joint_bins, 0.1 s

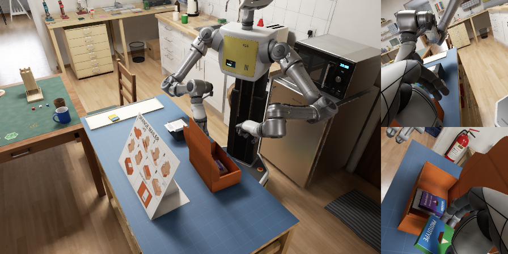R joints 44 23 -51 116 33 -83 32, 571 44 135, 1 0 -100, 71 71 1, 53, tips 13 16 134, 25 85 135, 6 85 135, -11 85 131. L joints 34 58 -21 100 120 -92 -53, 518 279 171, -27 -22 -94, 10 96 -26, 58, tips 13 -14 134, 25 -88 135, 7 -88 135, -11 -44 71. Torso joints 803. Base. Camera 1521 670 992, -65 -48 -59, -59 81 -1

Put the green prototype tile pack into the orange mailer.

137 123 127 112 141 138 111 94 128 128 128 128 128 128 128 128 128 129 128 128 128 128 128 128 128 128 128 144 128 128 128 128 128 128 128 128 128 128 128 128 128 128 128 128
